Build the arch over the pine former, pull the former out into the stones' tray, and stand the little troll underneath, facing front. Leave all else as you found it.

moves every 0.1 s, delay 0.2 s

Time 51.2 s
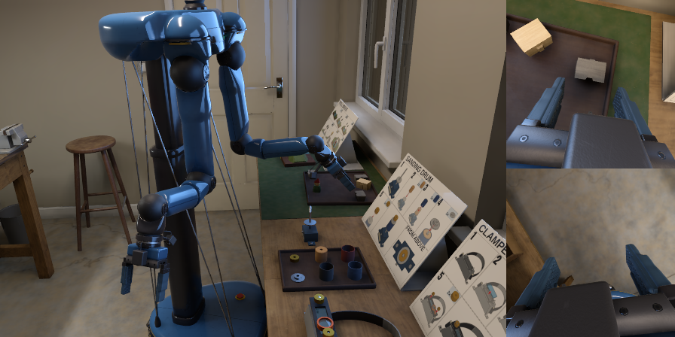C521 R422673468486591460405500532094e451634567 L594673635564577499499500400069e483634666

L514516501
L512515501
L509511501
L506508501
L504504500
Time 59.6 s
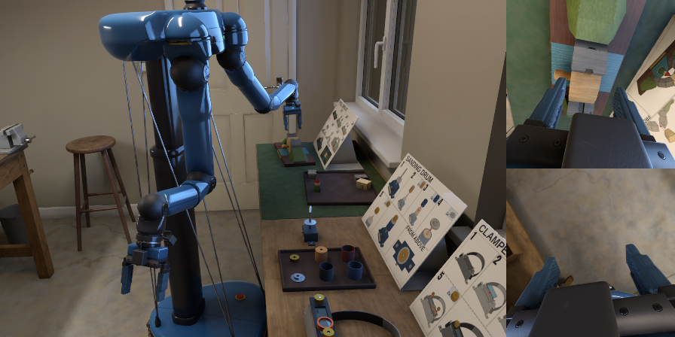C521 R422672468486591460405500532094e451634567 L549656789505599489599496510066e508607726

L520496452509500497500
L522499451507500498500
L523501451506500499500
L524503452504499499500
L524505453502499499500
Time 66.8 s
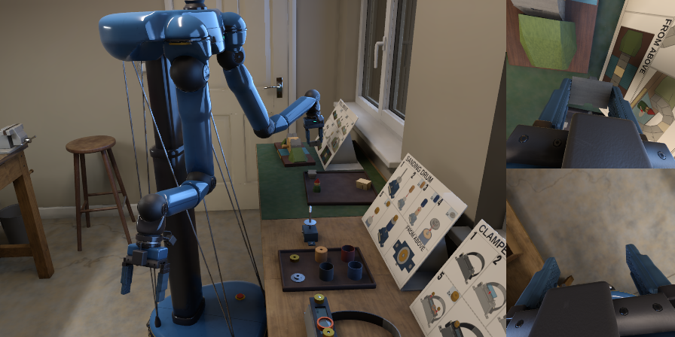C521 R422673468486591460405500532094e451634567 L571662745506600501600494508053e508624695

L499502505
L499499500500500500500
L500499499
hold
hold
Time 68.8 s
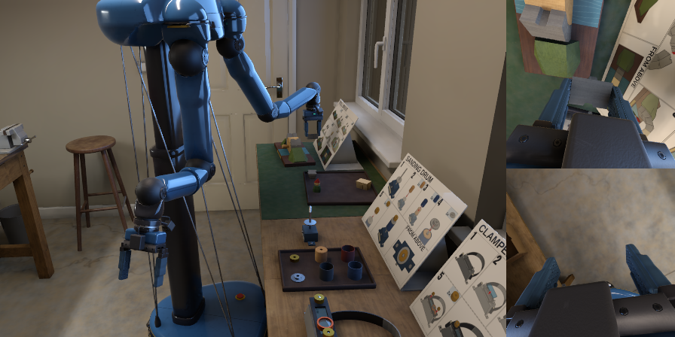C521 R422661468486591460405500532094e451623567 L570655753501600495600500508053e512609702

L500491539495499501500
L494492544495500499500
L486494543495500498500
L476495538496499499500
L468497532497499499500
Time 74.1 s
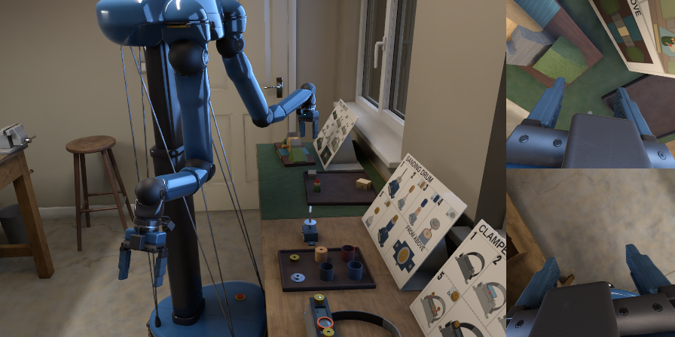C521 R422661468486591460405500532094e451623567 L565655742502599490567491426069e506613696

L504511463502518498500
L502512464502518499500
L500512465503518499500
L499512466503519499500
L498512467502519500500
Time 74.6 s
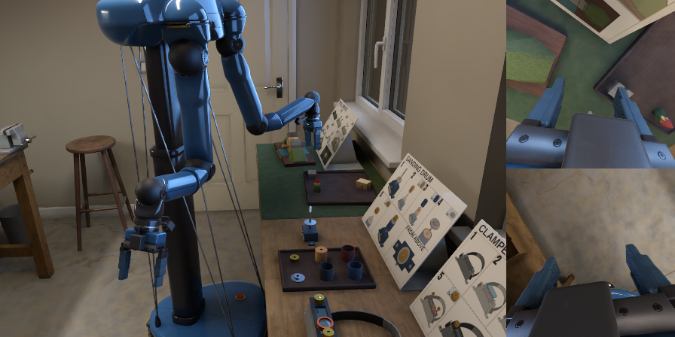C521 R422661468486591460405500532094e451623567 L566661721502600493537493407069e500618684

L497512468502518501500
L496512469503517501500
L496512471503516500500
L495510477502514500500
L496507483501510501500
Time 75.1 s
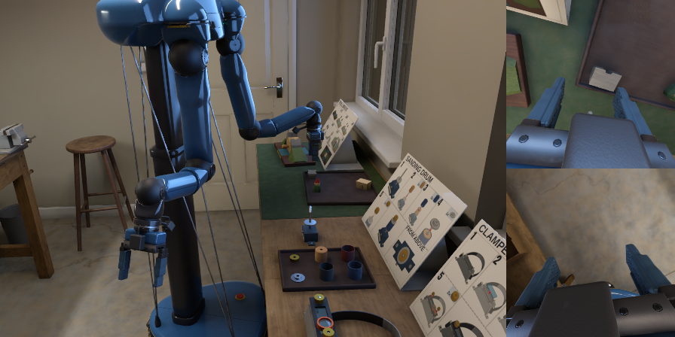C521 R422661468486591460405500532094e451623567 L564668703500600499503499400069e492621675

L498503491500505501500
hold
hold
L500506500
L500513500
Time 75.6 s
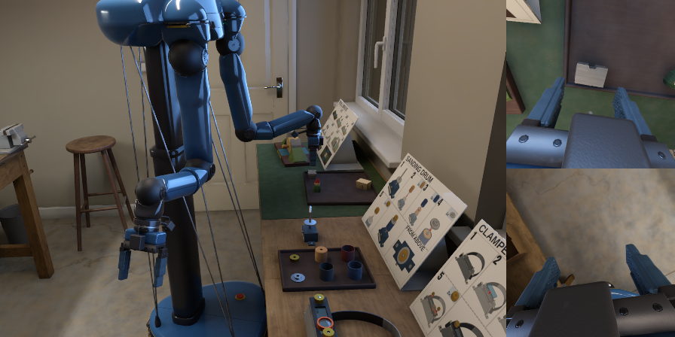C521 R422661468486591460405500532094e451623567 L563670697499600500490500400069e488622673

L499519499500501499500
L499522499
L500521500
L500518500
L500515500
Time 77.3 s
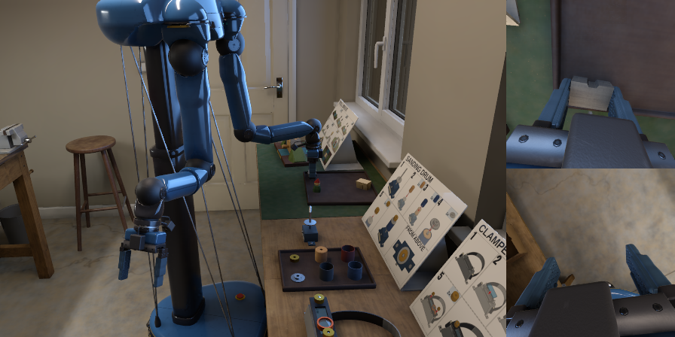C521 R422661468486591460405500532094e451623567 L563686697500600500489500401053e487622672

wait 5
L500487502500499500500
L500475505500497500500
L500471512502491500500
L500473520503485500500
L501478524503482500500
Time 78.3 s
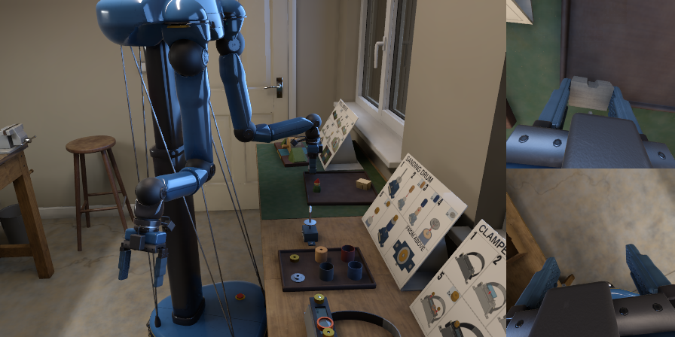C521 R422661468486591460405500532094e451623567 L563679699500600501493501400053e487622672

L501484525504481500500
L500486526504481499500
L498485528504481499500
L496483530505482499500
L495480531506482499500
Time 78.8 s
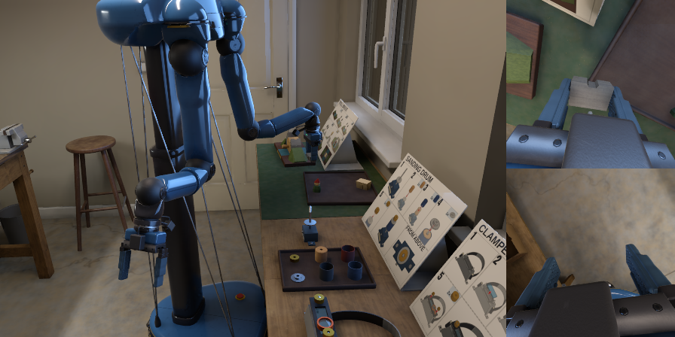C521 R422661468486591460405500532094e451623567 L563668712501600507528507404053e491621675

L494479532505482498500
L493478533505482498500
L492477534506482498500
L491476535506482497500
L491475535506482497500
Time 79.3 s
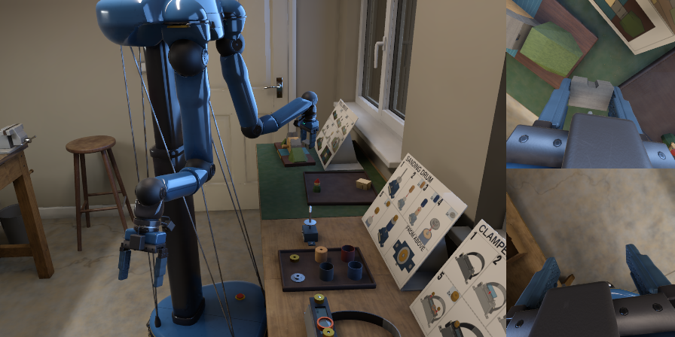C521 R422661468486591460405500532094e451623567 L561657730500599517559514420053e494620679

L491475535506482497500
L491478534506483496500
L491483533506483496500
L492487531506482496500
L492492528506482495500
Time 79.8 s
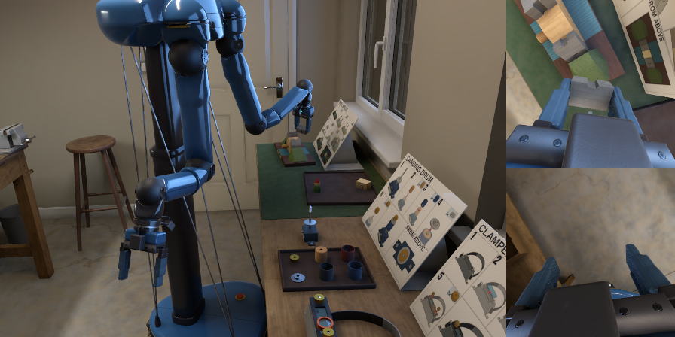C521 R422661468486591460405500532094e451623567 L556644749499596527583516446053e498618686

L493497526506483495500
L492502524505483495500
L493506523505483494500
L494510521506483494500
L494514519506483494500
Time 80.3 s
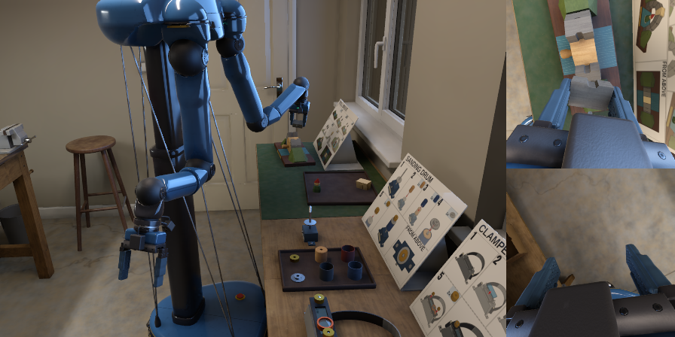C521 R422661468486591460405500532094e451623567 L552643764498593536597511479053e500617691

L494516517505484494500
L495515513504487495500
L497511509503491497500
L498506504
L499502501500499499500
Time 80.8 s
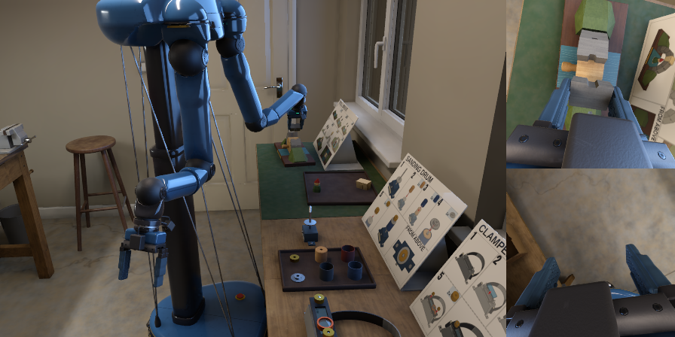C521 R422661468486591460405500532094e451623567 L549650773496590543600501508053e498617692

hold
L500499500500500500500
L500500500
L501508499
L501516499500499500500
L501520499
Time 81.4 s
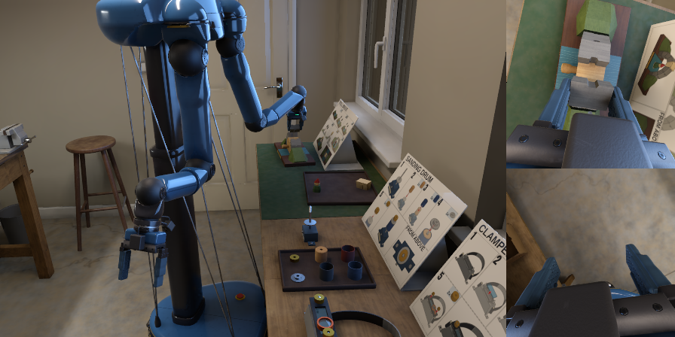C521 R422661468486591460405500532094e451623567 L549651774496590543599500510053e498617692

L500521499
L500518499
L500512500
L500508500
L500506500
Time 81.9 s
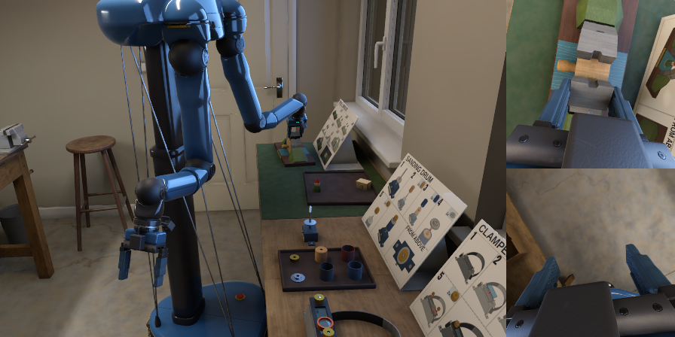C521 R422661468486591460405500532094e451623567 L549662774495590543599500511053e497617691

hold
hold
hold
L500500499500500500513
hold
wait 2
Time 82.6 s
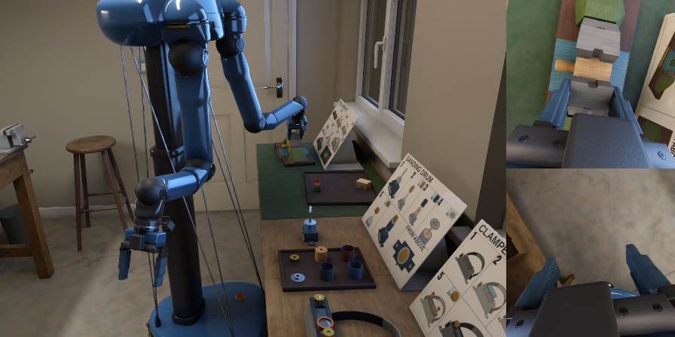C521 R422661468486591460405500532094e451623567 L549664774495590544599500511053e497618691

hold
hold
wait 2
L501489494
L504480485499501501500
L512480472497504502500
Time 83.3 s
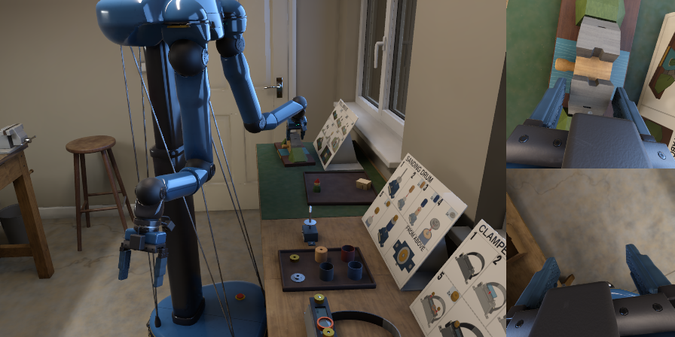C521 R422661468486591460405500532094e451623567 L549664773495590543599500511066e497618690

L518486460495506503500
L524494454494508503500
L527502452493510503503
L528505452492510503500
L528506453492510503500
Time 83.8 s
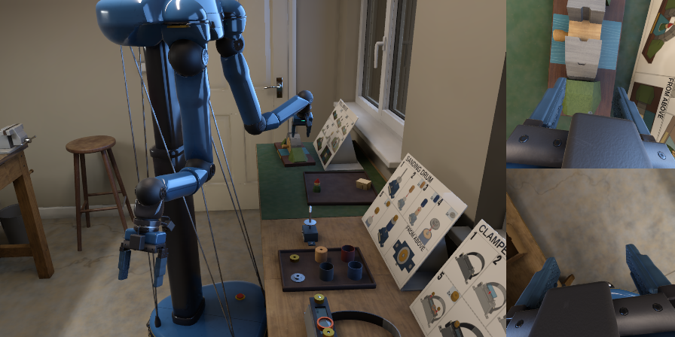C521 R422661468486591460405500532094e451623567 L557656756495592538600504502066e498618686

L529506453493510503500
L529506452493510502500
L529506452493510501500
L529506452493510501500
L530506452493510501500
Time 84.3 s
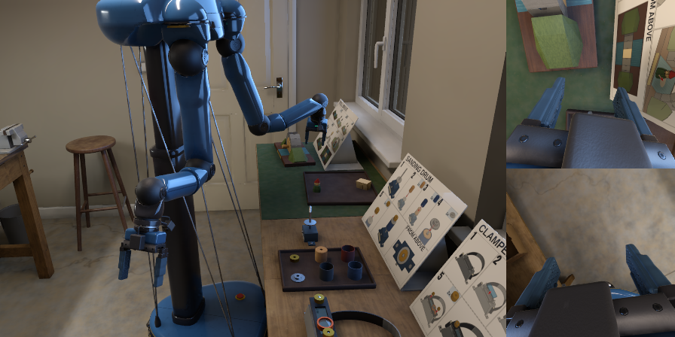C521 R422661468486591460405500532094e451623567 L572659730496596527598509482069e503618681

L530506453493510501500
L529507453493510501500
L529507453494511501500
L530507454494511500500
L530507454494511500500
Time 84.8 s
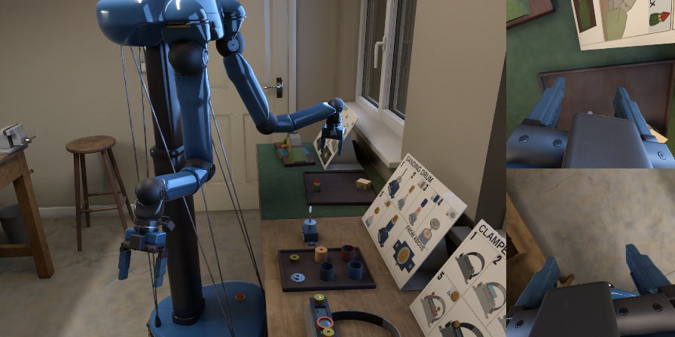C521 R422661468486591460405500532094e451623567 L587663703498599516592508463069e511615677

L531508455494511500500
L531508456494511499500
L531509457495511499500
L530509460496511499500
L525507467496509499500
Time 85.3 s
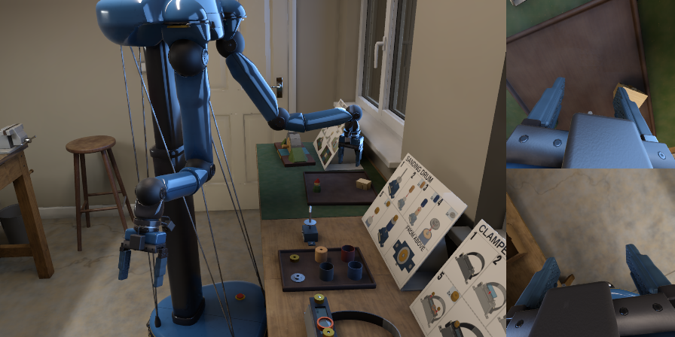C521 R422661468486591460405500532094e451623567 L603667678499600506582504444069e524609671

L518505476497506499500
L509502488498503499500
hold
L500500501
hold
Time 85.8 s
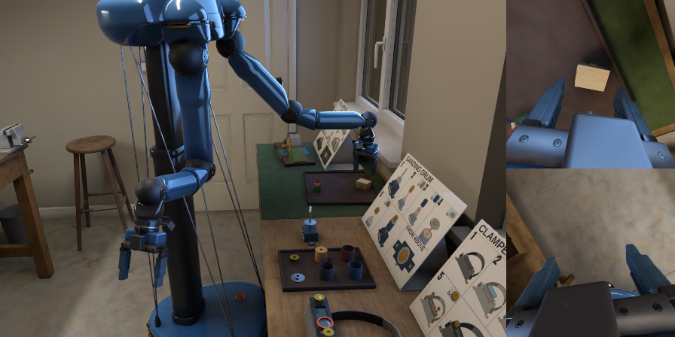C521 R422661468486591460405500532094e451623567 L614671662500600500574501432069e535601666

hold
L500506500
L500513500500501500500
L500518500
L500521500
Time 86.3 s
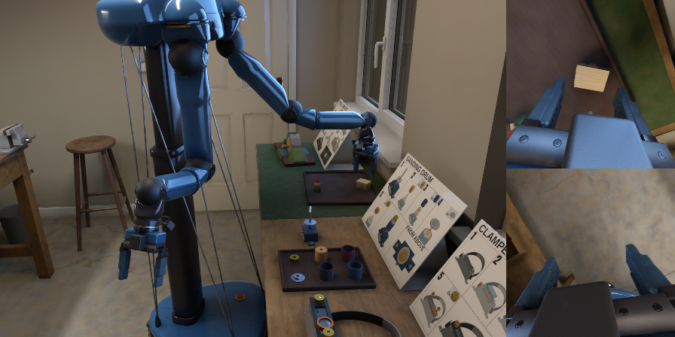C521 R422661468486591460405500532094e451623567 L614672662500600500574500432069e535601666

L500521500500501500500
L500518499
L501514499
L501511500
L500506500
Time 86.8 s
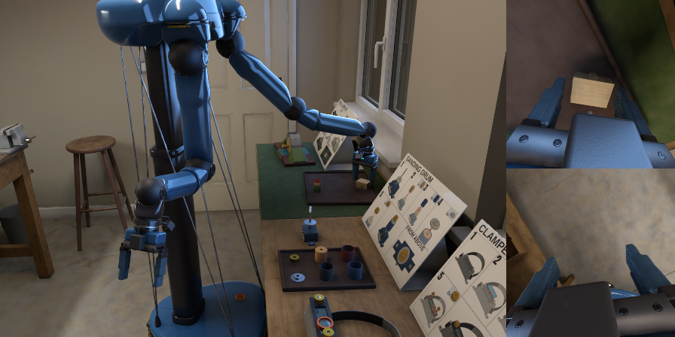C521 R422661468486591460405500532094e451623567 L614683662500600500572500431069e539597666

hold
hold
L500499500500500500460
L500500500500500500460
L500500500500500500460
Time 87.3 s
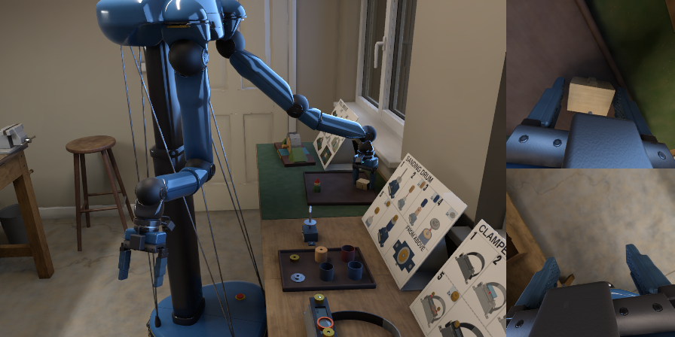C521 R422661468486591460405500532094e451623567 L614686662500600500572500431069e541595666

hold
L500499500500500500460
L499499500500500500490
L499500500500500500490
L500500500500500500490
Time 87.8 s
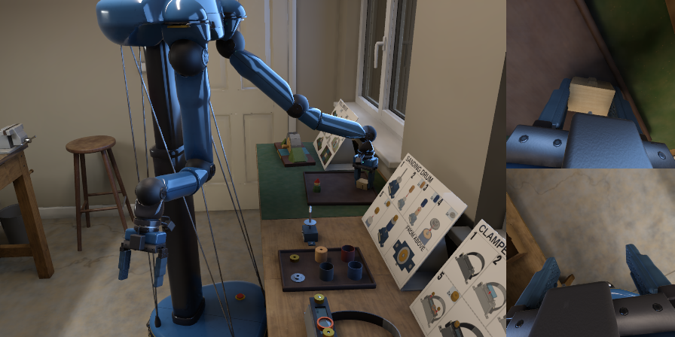C521 R422661468486591460405500532094e451623567 L615686662500600500572500431053e541595666

hold
hold
hold
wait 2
L499487501
L498473504500500499500
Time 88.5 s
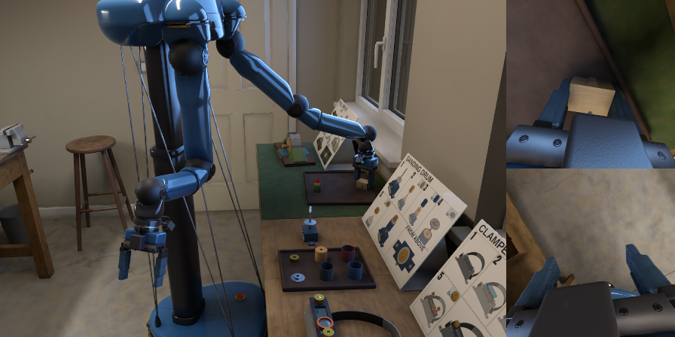C521 R422661468486591460405500532094e451623567 L614686662500600500572500431053e541595666

L494464511501498498500
L489458518501495498500
L485456526501493497500
L483458532501492496500
L482461535501491496500
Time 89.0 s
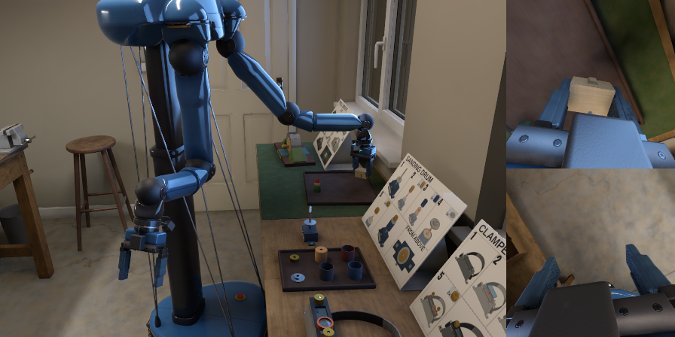C521 R422661468486591460405500532094e451623567 L612671666503600501575498434053e531604668

L481463536501490496500
L478467539501490497500
L476471542501490498500
L475478545501490499500
L473485548501490500500
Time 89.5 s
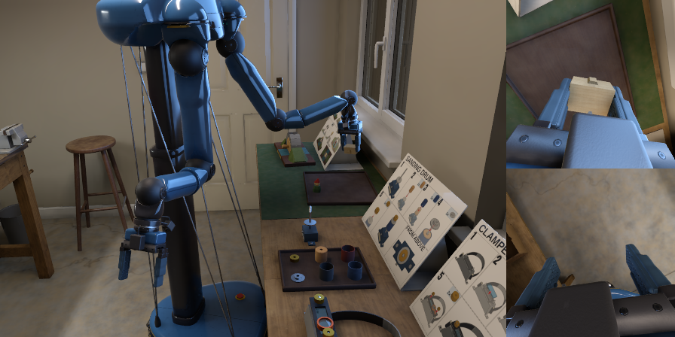C521 R422661468486591460405500532094e451623567 L602650685511599503584493447053e519612674

L472492549501490500500
L472496549501490501500
L472499549501491501500
L472499549501491501500
L472500548501490501500
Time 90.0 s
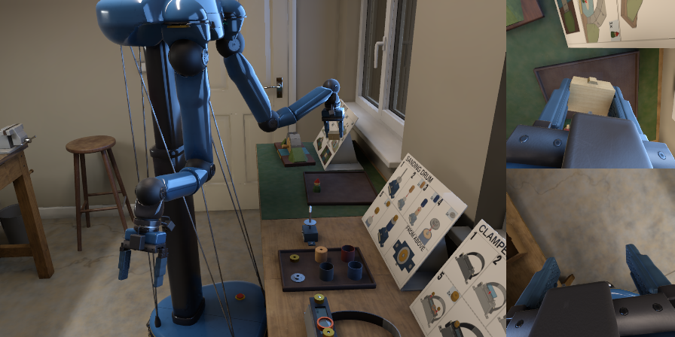C521 R422661468486591460405500532094e451623567 L588643711511599506593492463053e512614682

L472500549502490501500
L471500549502491501500
L471500548501491501500
L472502548500490502500
L472503548499490502500
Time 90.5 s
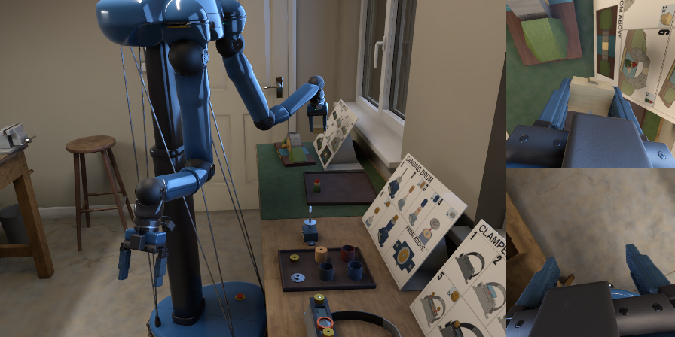C521 R422661468486591460405500532094e451623567 L573643738508599509598494480053e507614690

L472505547498491501500
L472506546497491501500
L472508545496491502500
L474509543496491503500
L479507535496493502500
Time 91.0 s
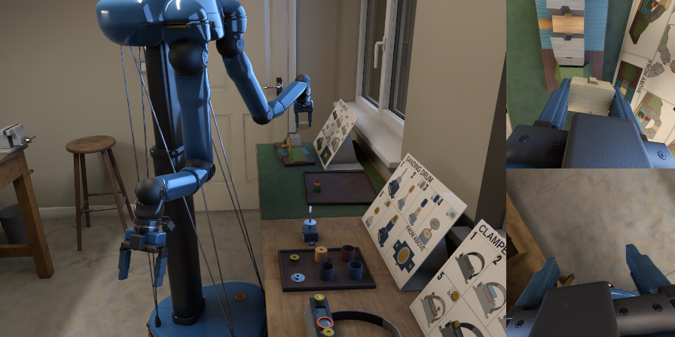C521 R422661468486591460405500532094e451623567 L558645764504600507600496498053e506611703

L484505526497495501500
L491503514499497501500
hold
L500499499
hold
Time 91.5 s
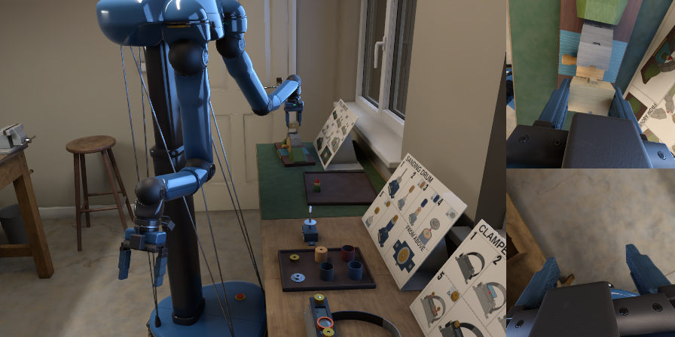C521 R422661468486591460405500532094e451623567 L548649782500600500599500510053e506604715

hold
hold
L500509500499500500500
L501518500
L501522500
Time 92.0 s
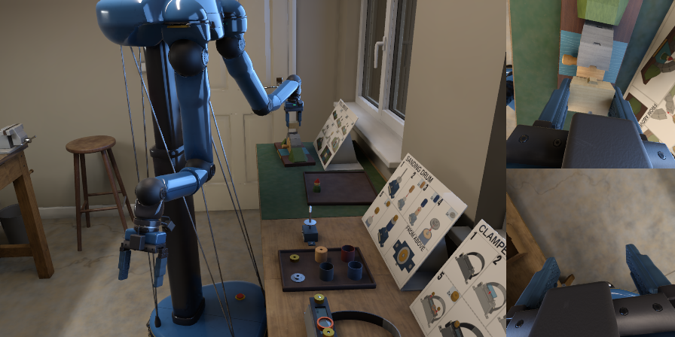C521 R422661468486591460405500532094e451623567 L548649781500600501599500510053e506604715

L501522499500500500500
L500519499
L499514500
L499509500
L500506500
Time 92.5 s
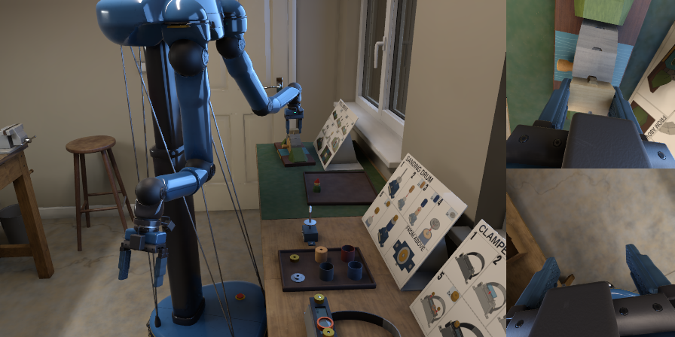C521 R422661468486591460405500532094e451623567 L549660781500600499599501510053e506605714

L500503500
hold
hold
L500502500500500501513
hold
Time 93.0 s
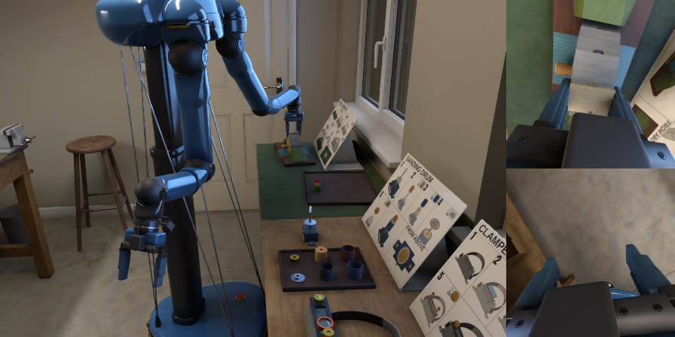C521 R422661468486591460405500532094e451623567 L548663781500600500599500510053e505605714

hold
hold
hold
hold
hold
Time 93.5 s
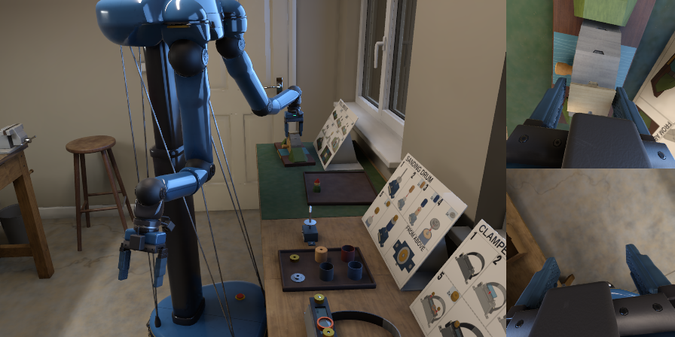C521 R422661468486591460405500532094e451623567 L548663781499600500599501510066e505605714

hold
hold
L500487499
L500475496500502499500
L499467485501507496500
